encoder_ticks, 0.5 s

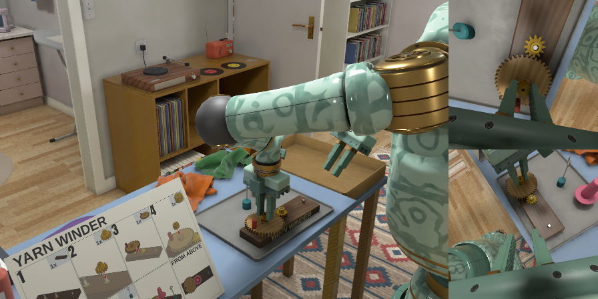R joints 69 49 -99 130 -153 54 10, 352 -59 160, 22 53 -82, 93 -38 0, 27. L joints 82 23 -112 92 -128 75 -35, 434 107 69, -1 0 -100, -100 0 1, 20. Torso joints 308. Camera -172 878 712, 63 -65 -43, -72 -69 -1
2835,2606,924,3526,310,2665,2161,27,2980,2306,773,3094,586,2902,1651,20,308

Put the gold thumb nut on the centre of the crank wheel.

2835,2606,924,3526,310,2664,2161,27,3062,2266,655,3095,687,2797,991,0,308
